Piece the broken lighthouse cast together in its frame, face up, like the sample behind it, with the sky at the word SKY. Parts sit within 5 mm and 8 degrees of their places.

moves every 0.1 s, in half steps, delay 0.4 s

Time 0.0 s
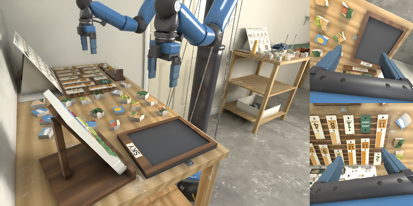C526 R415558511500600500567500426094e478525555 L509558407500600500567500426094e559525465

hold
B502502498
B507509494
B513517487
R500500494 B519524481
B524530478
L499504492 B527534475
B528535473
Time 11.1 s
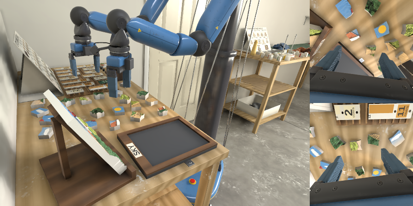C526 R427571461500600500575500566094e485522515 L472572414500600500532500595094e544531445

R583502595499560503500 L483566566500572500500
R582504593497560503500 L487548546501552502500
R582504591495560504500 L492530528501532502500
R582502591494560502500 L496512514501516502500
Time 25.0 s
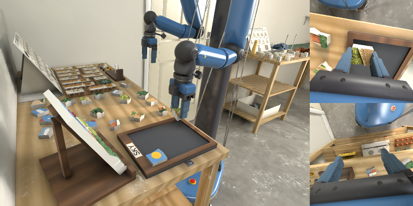C526 R494573539500600500553500415094e566530571 L527591411500600500550500414045e586542464

L500526500
L501518502
L502512508
L504506511
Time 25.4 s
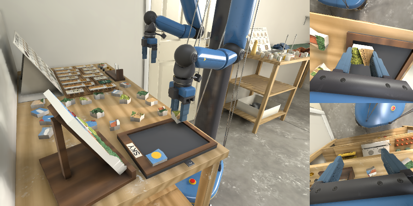C526 R494573539500600500553500415094e566530571 L527595411500600499551499414045e586542464

L503502510
L502500506502500499500
hold
hold
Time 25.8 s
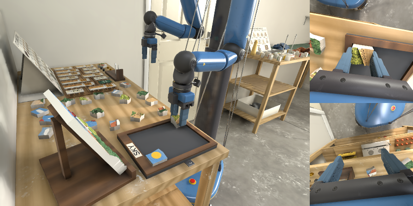C526 R494573539500600500553500415094e566530571 L528600411500600499551499414045e587541465

L501500504
L501500502502500499510
L501500502502500499507
hold
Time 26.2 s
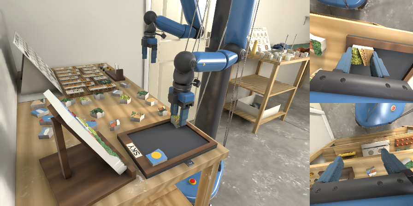C526 R494573539500600500553500415094e566530571 L528600412500600499551499414045e588541465

hold
hold
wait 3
L500496500
L500480500
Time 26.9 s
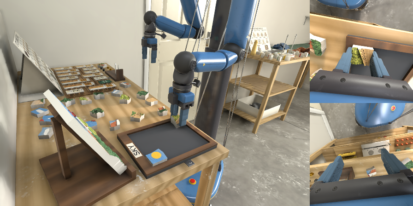C526 R494573539500600500553500415094e566530571 L528600412500600500551500414045e587541465

L495464504500498500500
L469464527500484500500
L439474551500470500511
L421488567500464500500
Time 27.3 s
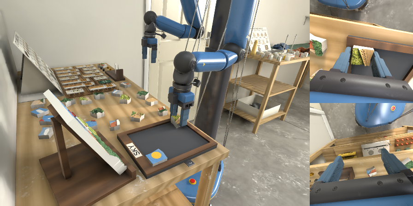C526 R494573539500600500553500415094e566530571 L528600412500600500551500414052e587541465

L412498572500460500500
L411502575501458502500
L411502575501456502500
L411502575503456501500
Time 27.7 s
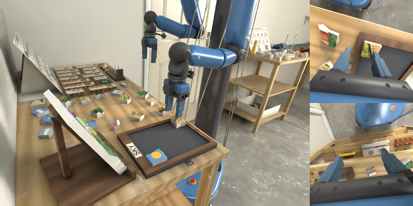C526 R494573539500600500553500415094e566530571 L521593418500600500561500421052e586542463

L411500575503458501500
L411500575501458502500
L411502575501458502500
L416502571501460502500
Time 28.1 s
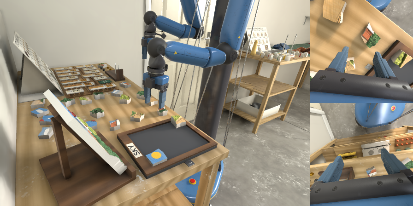C526 R494573539500600500553500415094e566530571 L502593434500600499583499444063e577541460

L425500562501464502500
L445500545503474501500
L467500527502484499500
L485500513500492500500
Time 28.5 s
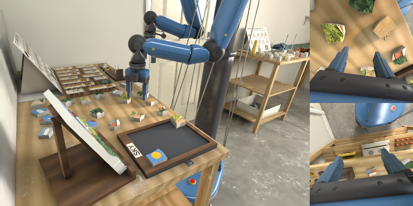C526 R494573539500600500553500415094e566530571 L482594450500600499596500472063e561539459

L495498504
L500498500501500502500
hold
L500504500
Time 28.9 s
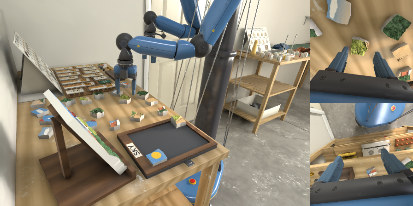C526 R494573539500600500553500415094e566530571 L470594460501600500600499492063e550535461

L500518500
L500532500
L500536500
L500534500
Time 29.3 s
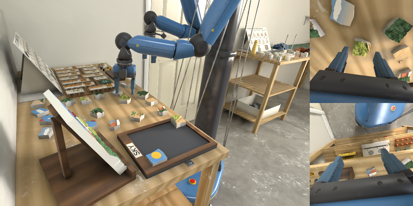C526 R494573539500600500553500415094e566530571 L469594461500600500600500494063e549535462

L500524500
L500514500500500500460
L500506500500500500460
L500502500500500500460
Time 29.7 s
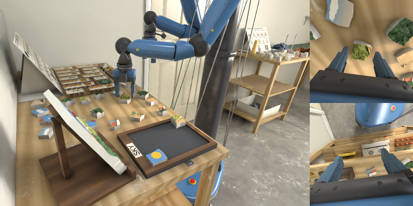C526 R494573539500600500553500415094e566530571 L469600461500600500600500494063e549535462

hold
hold
L500498500500500500460
L500494500500500500490
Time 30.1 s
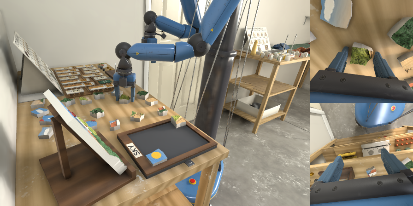C526 R494573539500600500553500415094e566530571 L469603461500600500600500494063e548534462

L500478500500500500490
L503460497500502500490
L520444477500510500500
L542440453500522500500
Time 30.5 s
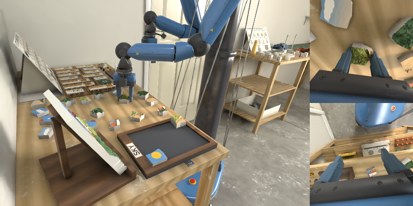C526 R494573539500600500553500415094e566530571 L469604461500600500600500494046e548534462

L562460430500532500500
L574488416499540498500
L579500412499544498500
L578502410499544498500
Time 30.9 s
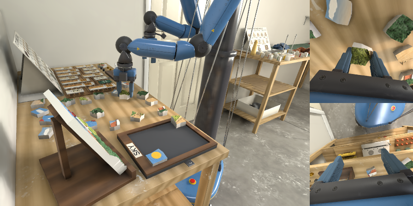C526 R494573539500600500553500415094e566530571 L471595459500600500600500490046e551535461

L578504410499544498500
L579504412500542500500
L579502412498542501500
L579502412497544499500
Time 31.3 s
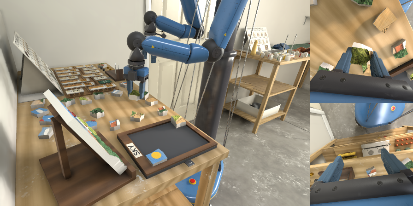C526 R494573539500600500553500415094e566530571 L486590442499600500593501463046e564539458

L574504416497542499500
L566504424497536499500
L547502445499526498500
L531500465499516498500
